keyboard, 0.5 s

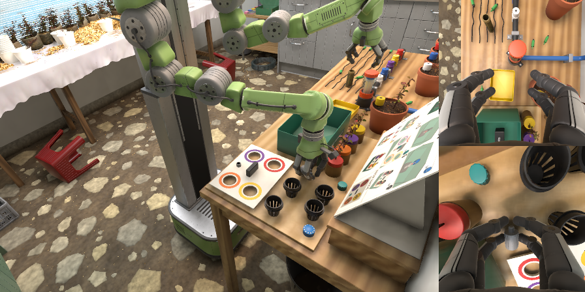R 232 665 635, 4 100 -6, -83 0 -56, 6, tips 18 -12 144, 18 10 143, -18 17 146, -18 -19 146. L 518 458 1020, 25 93 28, 75 0 -66, 61, tips 19 39 147, 18 -39 147, -18 -39 147, -18 39 147. Base. Camera 707, -7 63 77, 99 11 0

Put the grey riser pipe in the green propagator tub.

R> a1 r14 s3 k24 q3 l17 x6 middle 0 -1 0 ring 0 1 0 L> a1 w1 x1
